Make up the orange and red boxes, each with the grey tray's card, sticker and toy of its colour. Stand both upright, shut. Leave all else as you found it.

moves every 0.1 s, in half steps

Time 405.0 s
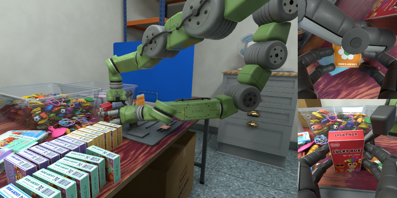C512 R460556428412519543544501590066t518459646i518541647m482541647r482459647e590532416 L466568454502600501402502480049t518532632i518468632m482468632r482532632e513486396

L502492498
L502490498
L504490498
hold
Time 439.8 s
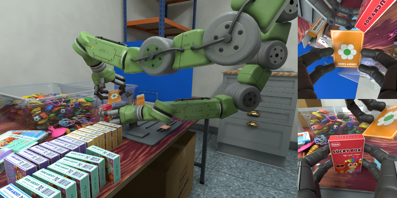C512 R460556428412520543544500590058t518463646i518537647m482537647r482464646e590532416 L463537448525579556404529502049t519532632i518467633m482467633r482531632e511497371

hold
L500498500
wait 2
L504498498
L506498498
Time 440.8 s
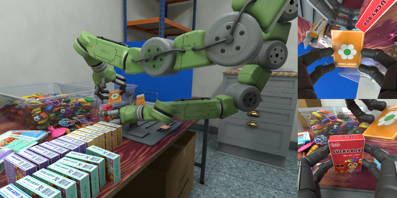C512 R460556428412519543544500590058t518463646i518537647m482537647r482463646e590532416 L464537448525579556404529503049t519532632i518467633m482468633r482532632e512498370

L506494504
L506494506
L506494504
hold
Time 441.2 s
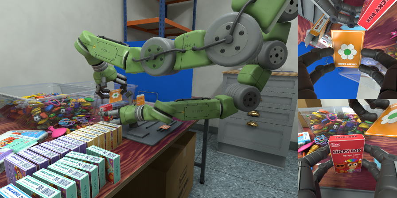C512 R460556428412519543544500590058t518463646i518537647m482537647r482463646e590532416 L465536449525579556404529503049t519532632i518467633m482468633r482532632e512498371

L502498500
hold
Rt500505500i500493499m500492499r500507500
Rt500502500i500497500m500497500r500502500
Rt500499500i500501500m500501500r500499500
Rt500499500m500502500r500499500
Rt500498500i500502500m500502500r500498500
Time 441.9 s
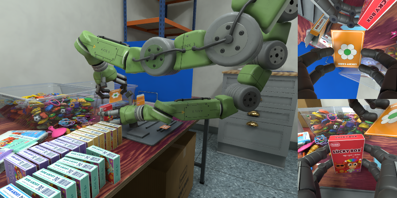C512 R460556428412519543544500590061t518461646i518538647m482538647r482462646e590532416 L465536449525579556404529503049t519532632i518467633m482468633r482532632e512498371

Rt500498500i500503500m500503500r500498500
Rt500498500m500502500
Rr500498500
hold
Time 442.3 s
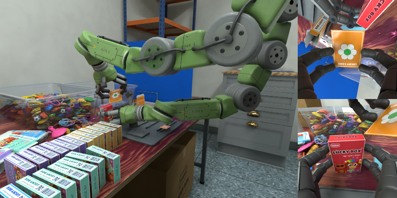C512 R460556428412519543544500590065t518459647i518540647m482541647r482460646e590532416 L465536449525579556404529503049t519532632i518467633m482468633r482532632e512498371

hold
hold
hold
hold
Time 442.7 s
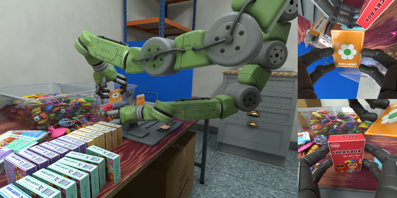C512 R460556428412519543544501590065t518459647i518541647m482541647r482459646e590532416 L465536449525579556404529503049t519532632i518467633m482468633r482532632e512498371

hold
hold
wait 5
R502498500500494500500t500505500i500495500m500495500r500505500 L504496498
R502498500500490500500 L506496498
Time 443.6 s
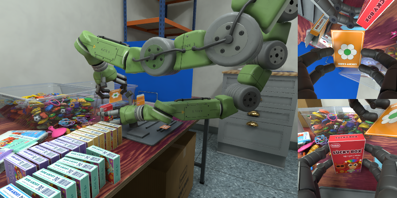C512 R460556428411519542543500590064t518460647i518540647m482540647r482460647e591532416 L465536449525579556404529503049t519532632i518467633m482468633r482532632e512498371

Rt500505500i500495500m500495500r500505500 L506496498
Rt500501500i500499500m500499500r500501500
Rt500504499i500494499m500494499r500506499
Rt500508499i500488498m500488498r500511498
hold
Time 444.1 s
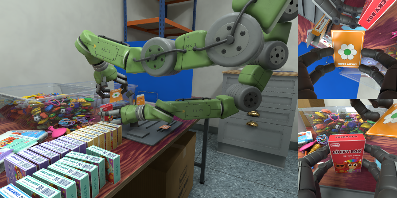C512 R460556428410520539540500592058t518463646i518537647m482537647r482463646e592533416 L465536449525579556404529503049t519532632i518467633m482468633r482532632e513498370

Rr500510499
Rm500490499
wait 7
L502498498
L502500496
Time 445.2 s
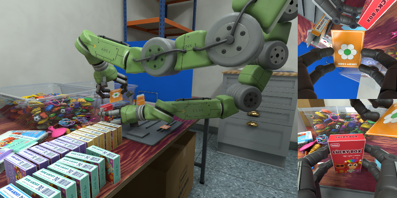C512 R460556428410519539540500592058t518463647i518537646m482537647r482463646e592533416 L465536448525579556404529503049t519532632i518467633m482468633r482532632e513498370

L500502494
hold
L500500496
hold
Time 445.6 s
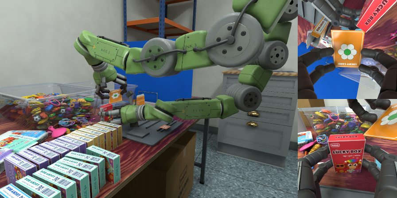C512 R460556428410519539540500592058t518463647i518537646m482537647r482463646e592533416 L465536447525579556404529503049t519532632i518467633m482468633r482532632e513498370

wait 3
L500498500
L498500500
L498500500
hold
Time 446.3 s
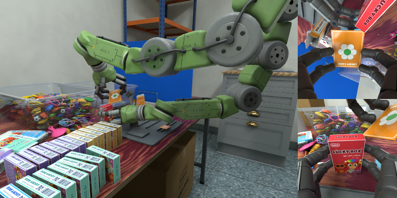C512 R460556428410520539540500592058t518463647i518537646m482537647r482463646e592533416 L464536448525579556404529503049t519532632i518467633m482468633r482532632e512498370

L500498500
hold
L500500500
hold
L502500500
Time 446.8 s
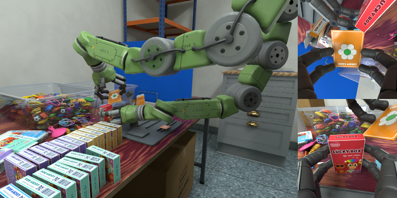C512 R460556428410520539540500592058t518463647i518537647m482537647r482463646e592533416 L464537448525579556404529503049t519532632i518467633m482468633r482532632e512498370

L502500500
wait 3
L502500498
hold
hold
L500500498
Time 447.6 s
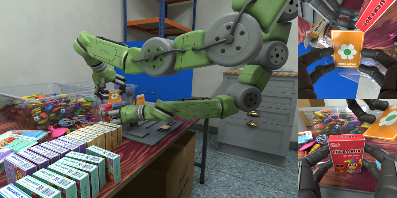C512 R460556428410520539540500592058t518463647i518537647m482537647r482463646e592533416 L464537448525579556404529503049t519532632i518467633m482468633r482532632e512498370

hold
hold
hold
L504500498
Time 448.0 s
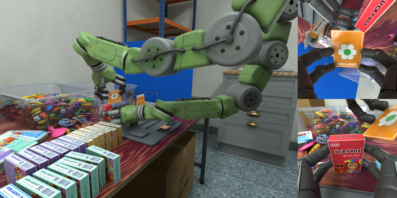C512 R460556428410520539540500592058t518463647i518537647m482537647r482463646e591533416 L464537448525579556404529502049t519532632i518467633m482468633r482532632e512498370

hold
L506500498
hold
hold
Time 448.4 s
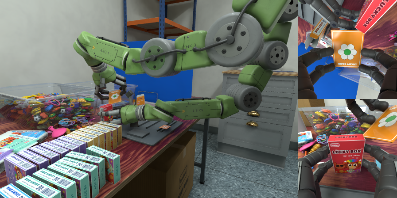C512 R460556428410520539540500592058t518463647i518537647m482537647r482463646e592533416 L464537447525579556404529503049t519532632i518467633m482468633r482532632e513498370

hold
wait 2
L504496500
hold
hold
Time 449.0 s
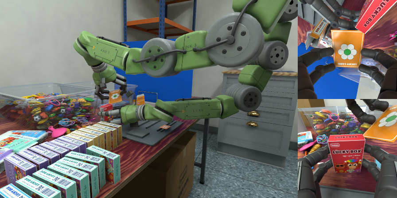C512 R460556428410519539540501592058t518463647i518537646m482537647r482463646e592533416 L465537447525579556404529503049t519532632i518467633m482468633r482532632e513498370

L500498502
L498498502
L498498502
L498498502
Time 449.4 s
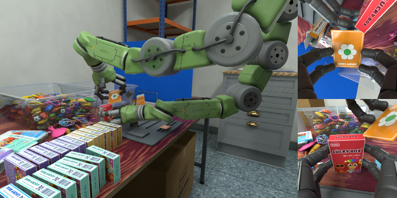C512 R460556428410520539540501592058t518463647i518537647m482537647r482463646e592533416 L464537448525579556404529503049t519532632i518467633m482468633r482532632e512498370

hold
R504498500
hold
hold
hold
L502500500
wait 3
L500500500
hold
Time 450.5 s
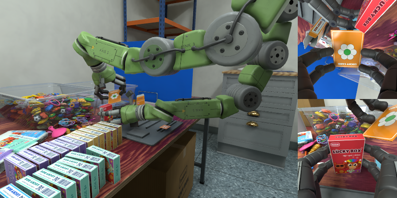C512 R460556428410520539540501592058t518463647i518537647m482537647r482463646e592533416 L464537448525579556404529502049t519532632i518467633m482468633r482532632e512498370

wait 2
L504500498
L506498498
L506498498
L506498498
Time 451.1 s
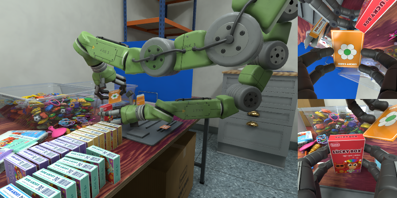C512 R460556428410520539540500592058t518463647i518537647m482537647r482463646e592533416 L464537448525579556404529502049t519532632i518467633m482468633r482532632e512498370

L506498500
L506496502
L506494506
L506492508
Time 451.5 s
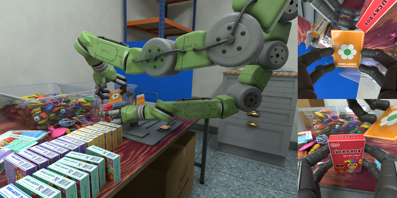C512 R460556428410520539540500592058t518463647i518537647m482537647r482463646e592533416 L465536448525579556404529503049t519532632i518467633m482468633r482532632e513498370

L504490506
L504490502
hold
L502496500
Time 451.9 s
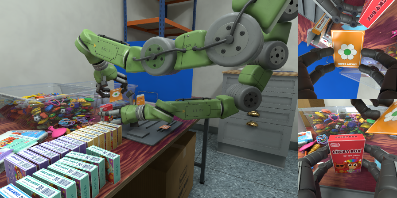C512 R460556428410519539540500592058t518463647i518537647m482537647r482463646e592533416 L465535449525579556404529503049t519532632i518467633m482468633r482532632e513497371

hold
hold
L502498494
L502498490
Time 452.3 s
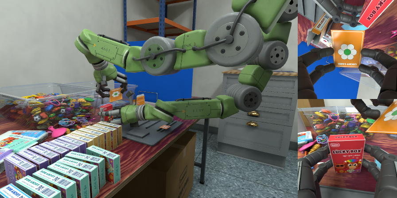C512 R460556428410520539540500592058t518463647i518537647m482537647r482463646e592533416 L465535449525579556404529503049t519532632i518467633m482468633r482532632e513497370

L498500488
L496500488
L498502490
L500504494
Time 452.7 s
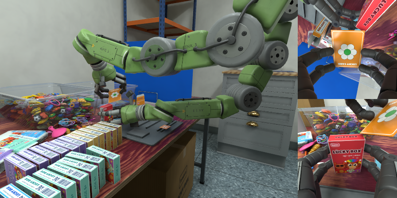C512 R460556428410519539540500592058t518463647i518537647m482537647r482463646e592533416 L464535446525579556404529503049t519532632i518467633m482468633r482532632e513498369

L500504498
L502504500
L502504500
hold
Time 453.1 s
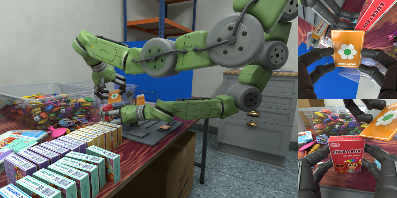C512 R460556428410520539540500592058t518463647i518537647m482537647r482463646e592533416 L464536446525579556404529503049t519532632i518467633m482468633r482532632e513498369

L502500498
L502502498
hold
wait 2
L504498500
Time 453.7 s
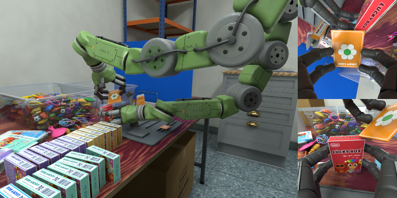C512 R460556428410520539540500592058t518463647i518537647m482537647r482463646e592533416 L464537446525579556404529503049t519532632i518467633m482468633r482532632e513498369

hold
L502494500
L502490502
L504486504
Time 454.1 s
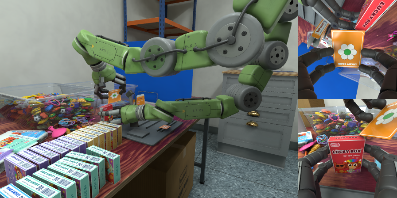C512 R460556428410519539540500592058t518463647i518537646m482537647r482463646e592533416 L464535446525579556404529503049t519532632i518467633m482468633r482532632e513498369

L506484506
L506482506
L504484504
L502490502
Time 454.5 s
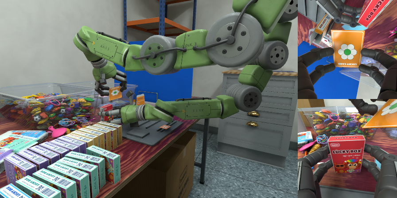C512 R460556428410519539540500592058t518463647i518537646m482537647r482463646e592533416 L465532447525579556404529503049t519532632i518467633m482468633r482532632e513497370

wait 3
Rt500504499i500495499m500495499r500505499
Rt500501500i500499500m500499500r500501500
Rt500499500i500501500m500501500r500499500
Rt500498500i500501500m500502500r500498500
Rt500498500i500502500m500502500r500498500
